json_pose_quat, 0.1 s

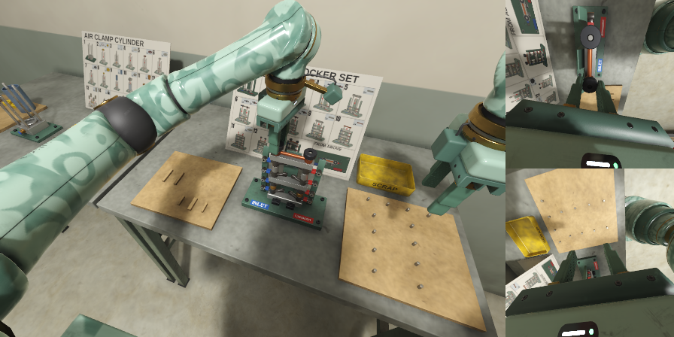R 444 -210 226, 0 0 -100, -100 7 0, 50. L 517 71 210, 0 0 -100, -96 30 0, 25. Base. Camera 144 22 522, 66 19 -72, 27 -96 0
{"right": {"position": [0.444, -0.210, 0.226], "rotation": [0.001, 0.680, -0.733, 0.002], "gripper": 0.050}, "left": {"position": [0.517, 0.071, 0.210], "rotation": [0.000, -0.594, 0.805, 0.002], "gripper": 0.025}, "base": [0.000, 0.000, 0.000]}

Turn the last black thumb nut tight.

{"right": {"position": [0.444, -0.210, 0.225]}, "left": {"position": [0.517, 0.070, 0.210], "rotation": [0.000, -0.637, 0.771, 0.002], "gripper": 0.014}}
